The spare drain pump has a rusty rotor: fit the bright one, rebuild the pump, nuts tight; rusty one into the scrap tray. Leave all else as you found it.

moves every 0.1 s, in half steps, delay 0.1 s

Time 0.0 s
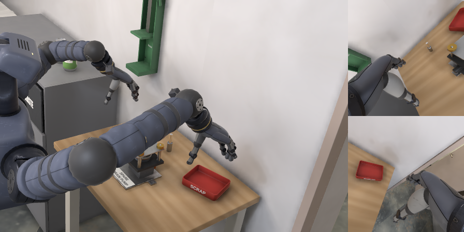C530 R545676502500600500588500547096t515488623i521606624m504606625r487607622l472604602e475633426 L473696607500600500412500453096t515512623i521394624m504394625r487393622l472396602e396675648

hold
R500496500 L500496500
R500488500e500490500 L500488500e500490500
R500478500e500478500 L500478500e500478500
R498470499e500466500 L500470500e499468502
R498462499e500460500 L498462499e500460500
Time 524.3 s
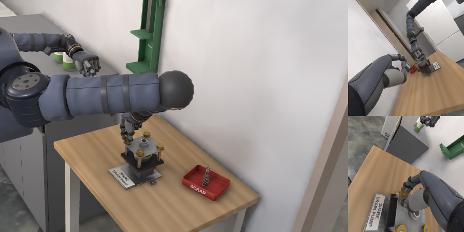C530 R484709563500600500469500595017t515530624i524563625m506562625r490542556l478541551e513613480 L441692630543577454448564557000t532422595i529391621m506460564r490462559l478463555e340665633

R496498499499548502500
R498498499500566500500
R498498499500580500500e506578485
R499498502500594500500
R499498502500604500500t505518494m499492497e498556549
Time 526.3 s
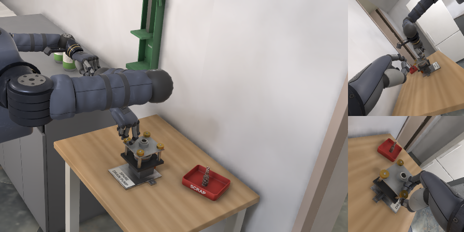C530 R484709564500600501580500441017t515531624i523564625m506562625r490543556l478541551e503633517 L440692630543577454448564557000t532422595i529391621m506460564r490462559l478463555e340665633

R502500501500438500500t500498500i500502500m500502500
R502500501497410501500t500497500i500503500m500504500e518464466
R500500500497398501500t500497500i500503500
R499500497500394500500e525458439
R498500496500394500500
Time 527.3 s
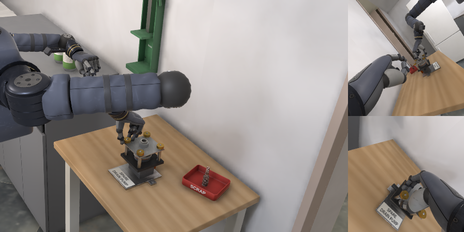C530 R483709564500600499545501590028t515526624i523568625m506568625r490541560l479539554e514620483 L440692630543577454448564557000t532422595i529391621m506460564r490462559l478463555e340665633

R503498499502432501500m501500500r500499505l500500502
R502498504502460501500r500500502l500500502
R501500503502472501500r500500502
R500500500499474502500l500500502
R503500499500474500500
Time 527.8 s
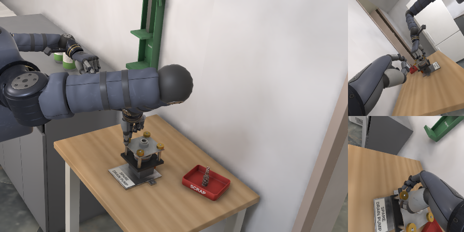C530 R483709564500600500497500600028t515526624i523568625m507568625r490540565l478539558e512613481 L440692630543577453448564557000t532422595i529391621m506460564r490462559l478463555e340665633

R503500499500474500500l501500502e486466527
R501500498499474502500e486470527
R500498500500476500500e491482516
R502498501501480498500e499504504
R502500501501484498500
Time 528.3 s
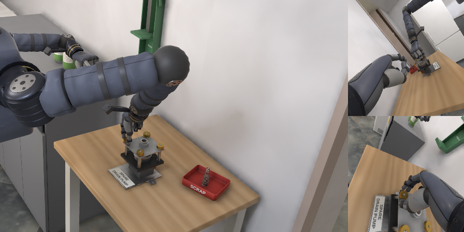C530 R484709564500600500471500596028t515526624i523568625m507568625r490540566l479539560e510605487 L440692630543577453448564557000t532422595i529391621m506460564r490462559l478463555e340665633

R500502500500484500500
R498500499500482500500
R499500497500484500500
R500500500500484500500
R500500500500484500500e509546477
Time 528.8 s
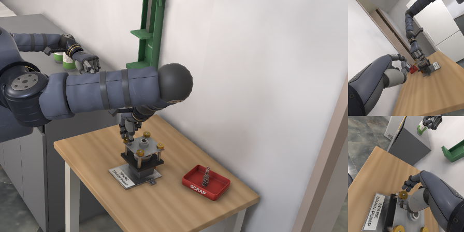C530 R484709564500600500458500591028t515526624i523568625m507568625r490540566l479539560e513613481 L441692630543577454448564557000t532422595i529391621m506460564r490462559l478463555e340665633

R500500500500484500500
R498500499500484500500
R500500500500484500500e504532488
R500500500500484500500
R501500498500484500500
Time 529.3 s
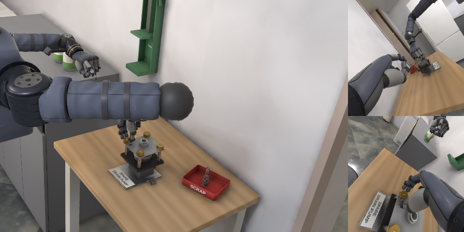C530 R484709564500600500443500582028t515526624i523568625m507568625r490540566l479539560e514625476 L440692630543577454448564557000t532422595i529391621m506460564r490462559l478463555e340665633

R500500500500474500500e502540497
R500500500500442500500
R501502498498412499500
R499500502500398500500
R499500502500396500500
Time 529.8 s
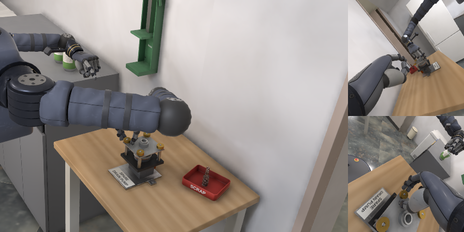C530 R484709563501600500414501551028t515526624i523568625m507568625r490540566l479539560e514635480 L440692630543577454448563557000t532422595i529391621m506460564r490462559l478463555e340665633

R499500502500394500500e482510592
R497500501498394499500
R500500500499394497500e472494593
R501502498499394497500e470482586
R501500498499394497500
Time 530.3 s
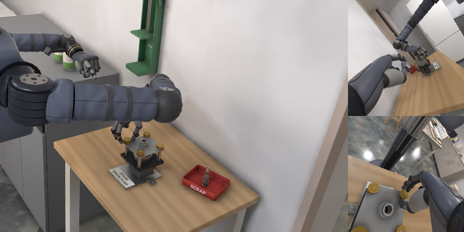C530 R484709564499600501415500447028t515526624i523568625m507568625r490540566l479539560e507637508 L440692630543577454448564557000t532422595i529391621m506460564r490462559l478463555e340665633

R500498500499394497500e469478566
R501500498499394497500
R503500499499394497500
R500500500499394497500e483474527
R500500500498404499500
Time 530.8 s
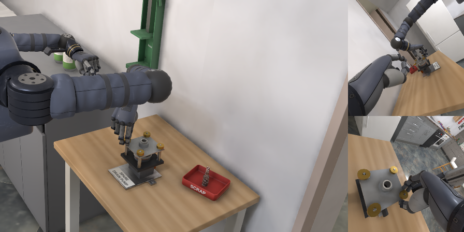C530 R484709564500600501489501401028t515526624i523568625m507568625r490540566l479539560e502633519 L440692630543577454448564557000t532422595i529391621m506460564r490462559l478463555e340665633

R500498500498444499500
R500500500500482500500
hold
hold
hold
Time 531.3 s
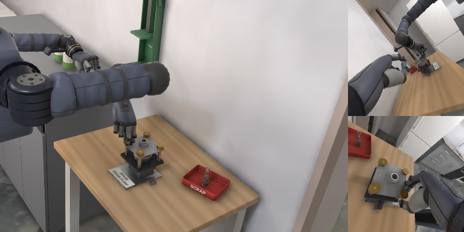C530 R484709564500600500534500406028t515526624i523568625m507568625r490540566l479539560e500630521 L441692630543577454448564557000t532422595i529391621m506460564r490462559l478463555e340665633

Ri500499500m500499500
R500498500500504500500t500504500i500495500m500495500
R500498500500506500500
R501500498500510500500t500504500i500495500m500495500
R500500500500520500500t500504501i500500499m499500500
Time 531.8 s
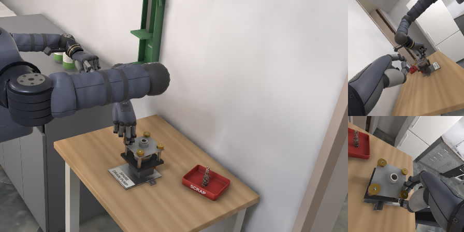C530 R484709564500600500530500405021t515529624i524564626m507564626r490540566l479539560e500630521 L440692630543577454448564557000t532422595i529391621m506460564r490462559l478463555e340665633

R500500500500554500500t501504499i500497499m499497499e503510495
R500500500500588500500t502515496i499492498m499493497r500500497l500500498
R500500500500604500500t504524490i498486496m500488494l500500497e515522474
R501500498500608500500t504526489i498485495m500487494r500500497l501500497
R501500498502606501500t504523491m500489495r500500497l501501497e527516450
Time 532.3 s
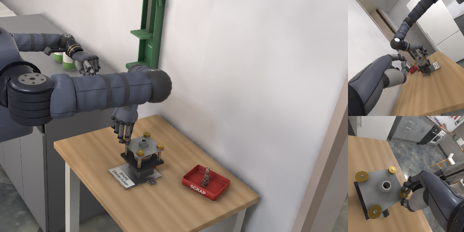C530 R484709564500600500454500411016t514531624i524563625m506562624r490540564l479539557e504635516 L441692630543577454448564557000t532422595i529391621m506460564r490462559l478463555e340665633

R501500498502606501500t504525491i497485495m499488496r500500497
R501500498500606500500t505526490i497485495m499488495r500500497l500500498e532506422
R501500498500606500500r500500497l500500498
R501500498502608501500t505524491i498487496m500490496l500500498e529496406
R501500498503608499500t505522492i498488496m500491496r500501497l500501498
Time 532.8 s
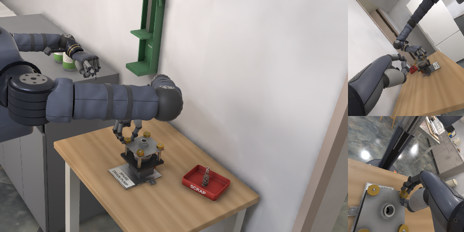C530 R484709564500600499402500481016t514531624i524563625m506561624r490540560l479540554e510637501 L440692630543577454448564557000t532422595i529391621m506460564r490462559l478463555e340665633

R499500497501606498500t504520493m500492497l500501498e518486408
R498500499503604499500t504519494i498489496
R498500499502596501500t504518495i498489497m500493498r500501498l500501499e507466430
R498498499502588501500t504517495i498490497l500501499
R498500499501574498500m500494498r499501499e499436484
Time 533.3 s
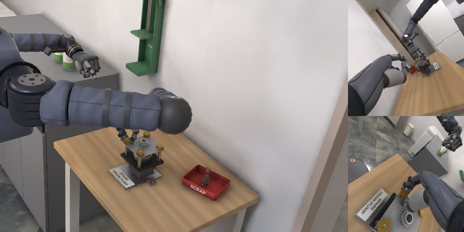C530 R484709564500600500435500576017t515530624i525563625m506561625r490542556l478541551e515629476 L441692630543577454448564557000t532422595i529391621m506460564r490462559l478463555e340666633

R497500501500552500500t503515495i498491497r499502499
R497500501502536501500t503512497i498493498m500496498e494446515
R497500501502530501500t503510498i498494499m500498499e490436529
R497498501500530500500t503513496i498493498m500497498
R496498499497530501500t504517495i498492498m499495498
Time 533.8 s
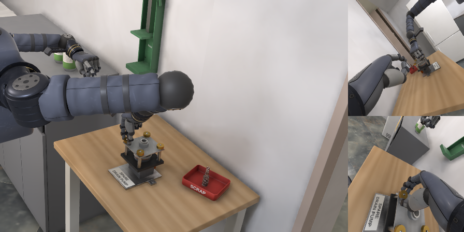C530 R484709564500600501468500595018t515529624i524563626m506562625r490543556l478542551e512613481 L441692630543577454448564557000t532422595i529391621m506460564r490462559l478463555e340665633

R496500499499530502500t504516495
R496500499500542500500t505517495
R497500498500562500500i499492497e509578465
R497500501500578500500
R499500502500590500500
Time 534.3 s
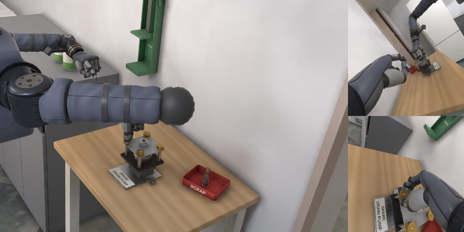C530 R484709563500600500515500599017t514530624i523563625m505562625r490543556l478542551e515627474 L441692630543577454447563557000t532422595i529391621m506460564r490462559l478463555e340665633

R499500502500602500500t505518494i499490497m500494497e498556549
R498500503498608499500t505519493m500493497
R498500503498610499500t504520493i498489496
R498498503498610499500t505521493i498489496e481542598
R501498503498608499500t505523492i498488496m500492497
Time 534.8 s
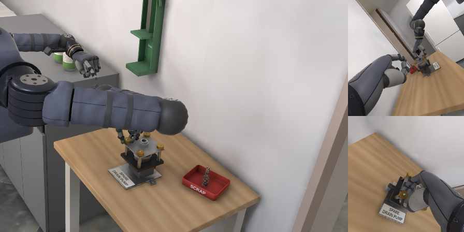C530 R484709563499600501591500542017t514530624i523563625m505561625r490543556l478542551e512640493 L441692630543577454447563557000t532422595i529391621m506460564r490462559l478463555e340665633

R501500503498608499500e469526590
R499500502498606499500e469490590
R499498502498572499500e478476563
R499498502497530501500t508522493
hold
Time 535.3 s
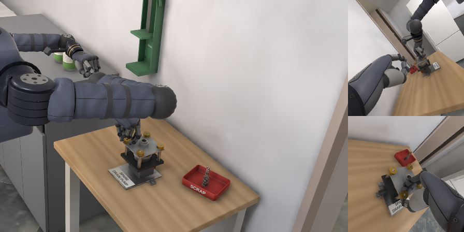C530 R484709564501600501596500472017t511531624i524562625m506563625r490543556l478542551e506641509 L440692630543577454448564557000t532422595i529391621m506460564r490462559l478463555e340665633

Rt511520493i498490497
R500498500499504502500t511518494i498491497m500492497
R500500500499528502500e492490519
R502500501500554500500t510517494e485474536
R502498501498546499500e488478528
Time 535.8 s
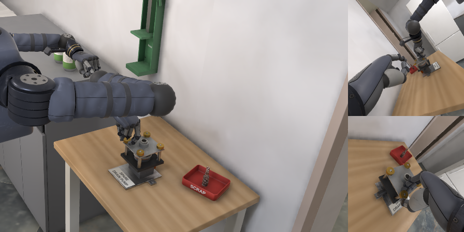C530 R484709564500600501591500459017t512530624i523562625m506563625r490543556l478542551e506640511 L440692630543577454448564557000t532422595i529391621m506460564r490462559l478463555e340665633

Rt508519494
Rt503522492i499490497m500488495
Rt503525491i498488496m500486494
Rt503522492i498490497m499488495
R498500499t501509498i499496499m499495499e499490504
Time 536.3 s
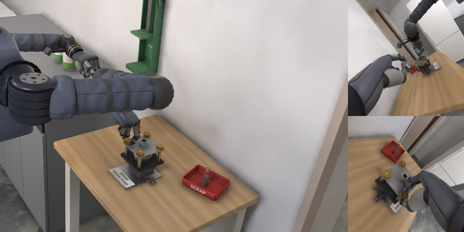C530 R484709564500600500584500446016t518531624i523561625m507563626r490543556l478542551e504637515 L440692630543577454448564557000t532422595i529391621m506460564r490462559l478463555e340665633

R498502499500502500500t500499500i500501500m500501500e498486506
R498502496t500498500i500502500m500502500e499494502
R498500496t501497500i500503500m500503500e500496500
R499482497t500496500i500504500m500504500
R500458500t499492500i500509500m500507500r500498504l500499503
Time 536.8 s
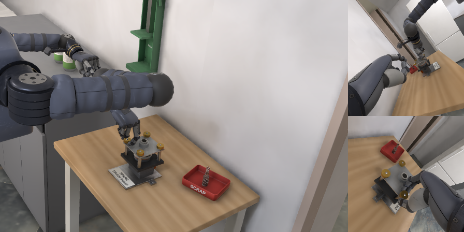C530 R484709563500600500584500445022t518528624i524564625m506566626r490543556l478542551e504635516 L440692630543577454448564557000t532422595i529391621m506460564r490462559l478463555e340665633

R501440498t498494500
R501436491500498500500t498496500r500498507l501498506
R506442480500476500500r500500504l500499503
R512452469500448500500r500500504l500500503e524452444
R516460455500426500500t499500500l500500502e527444419
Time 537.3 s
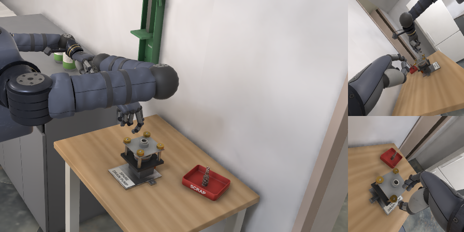C530 R485692560500600500593500463036t516522624i524572625m506573626r490541563l478540556e508624508 L440692630543577453448564557000t532422595i529391621m506460564r490462559l478463555e340665633

R519464445500414500500r500500502
R518464439500410500500r500500502
R518464439500410500500l501500501
R519466440500410500500r500499501e500484317
R521468442498412499500e479498313
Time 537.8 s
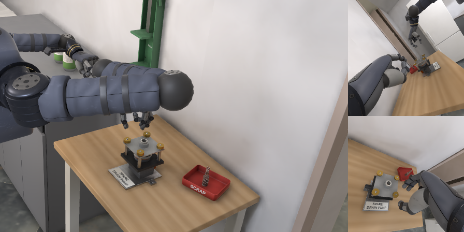C530 R490683544500600501590500544036t515522624i524572625m506573626r490541566l478540559e513615468 L441692630543577453448564557000t532422595i529391621m506460564r490462559l478463555e340665633

R519470445498418499500l500499501e461516320
R515472450500424500500e447526344
R515474454500428500500e442532373
R514474459500432500500
R514478466500442500500
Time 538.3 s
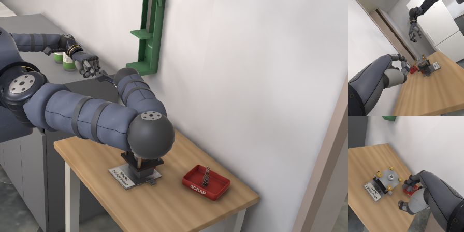C530 R495675531500600500539500592036t515522624i524572625m506573626r490540566l478539560e500622429 L440692630543577453448564557000t532422595i529391621m506460564r490462559l478463555e340665633

R508486481501466498500l501500500
R503496495
hold
hold
hold
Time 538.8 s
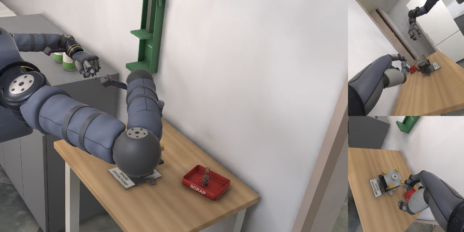C530 R496673529501600500525500597036t515522624i524572625m506573626r490540566l479539560e497624424 L440692630543577454448564557000t532422595i529391621m506460564r490462559l478463555e340665633

hold
R499502497
hold
hold
R500500500
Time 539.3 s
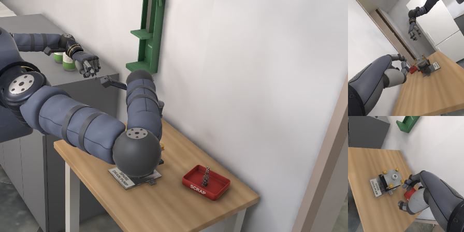C530 R496674528501600500525500597036t515522624i524572625m506573626r490540566l479539560e497624424 L440692630543577454448564557000t532422595i529391621m506460564r490462559l478463555e340665633

hold
hold
hold
hold
hold
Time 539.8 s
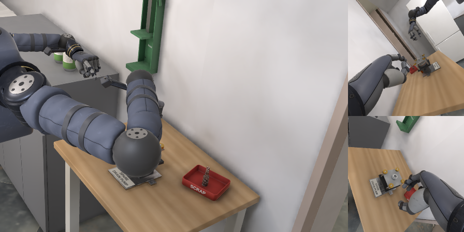C530 R496674528501600500525500597036t515522624i524572625m506573626r490540566l479539560e497624424 L440692630543577454448564557000t532422595i529391621m506460564r490462559l478463555e340665633

hold
hold
hold
hold
hold
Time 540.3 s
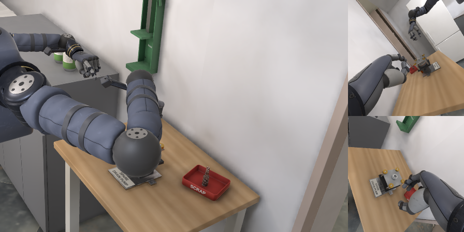C530 R496674528501600500525500597036t515522624i524572625m506573626r490540566l479539560e497624424 L440692630543577454448564557000t532422595i529391621m506460564r490462559l478463555e340665633

done
